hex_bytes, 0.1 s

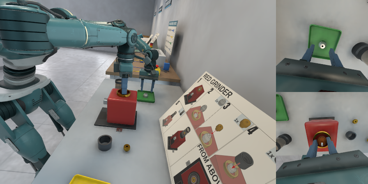R -33 253 547, 1 100 0, 15 0 -99, 31. L 92 352 788, 1 100 0, -100 1 7, 50. Base. Camera 408, 5 43 90, 99 -11 0

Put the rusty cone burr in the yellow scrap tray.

8028047E1800800800FFF8008008008008008008BB800800800
